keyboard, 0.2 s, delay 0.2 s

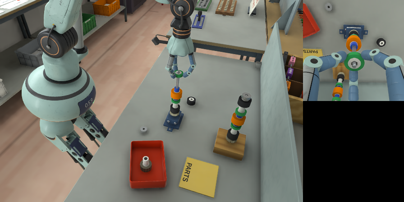R 104 490 741, 1 100 0, 74 -1 67, 33, tips 0 -23 147, 22 12 147, -23 13 146. Base. Camera 745, 1 65 76, 100 -1 0

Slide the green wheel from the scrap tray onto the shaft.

> f4 x15
